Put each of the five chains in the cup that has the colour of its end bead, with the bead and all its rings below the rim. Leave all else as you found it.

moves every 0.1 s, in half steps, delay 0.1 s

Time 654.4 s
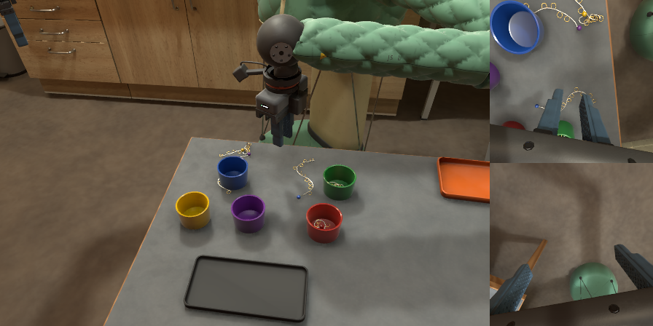C543 R362600473500600500451500587110e376563598 L504640417500600500562500578023e630596414

L417522563501512501500
L435526552500512500500e408414467
R503496503 L455526537499512501500e427428479
L477516519
L493504507501502501500
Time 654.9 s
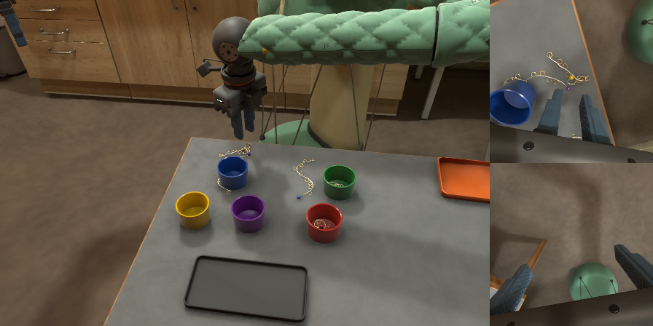C543 R362600473500600500451500587110e376562598 L485647431501600499571500571023e608575405

hold
hold
hold
L500496503
hold
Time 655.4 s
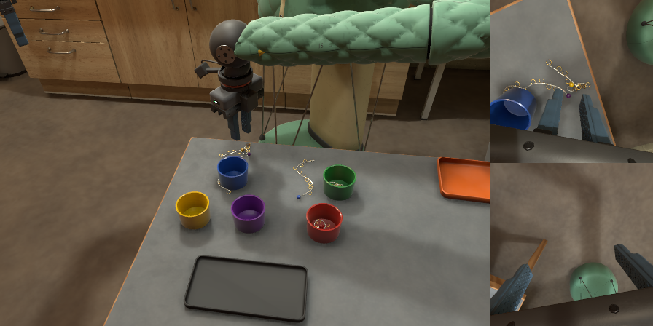C543 R362599473500600500451500587110e376563598 L484648431500600500571500570023e606574404

hold
hold
hold
hold
hold
